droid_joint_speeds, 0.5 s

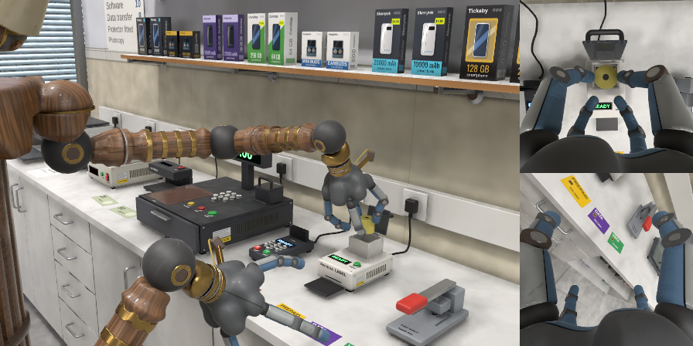R joints 59 35 -57 133 57 -90 78, 652 -164 1010, 56 55 -62, 75 -65 11, 195, tips 0 -110 179, 109 0 179, 0 109 179, -109 0 179. L joints 37 86 -78 88 -123 102 43, 854 288 1039, 34 32 -88, 94 -8 33, 56, tips 0 40 178, 40 -2 179, 0 -36 177, -35 0 177. Torso joints 255. Camera 688 -1037 1531, -8 96 -26, 100 8 0

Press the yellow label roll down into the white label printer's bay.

[0.00, 0.00, 0.00, 0.00, 0.00, 0.00, 0.00, 0.00, 0.000, 0.000, 0.000, 0.000, 0.000, 0.000, 0.000, 0.000, 0.000, 0.000, 0.000, 0.000, 0.02, -0.07, -0.07, 0.01, -0.06, -0.08, 0.01, 0.73, 0.000, 0.000, 0.000, 0.000, 0.000, 0.000, 0.000, 0.000, 0.000, 0.000, 0.000, 0.000, 0.000]
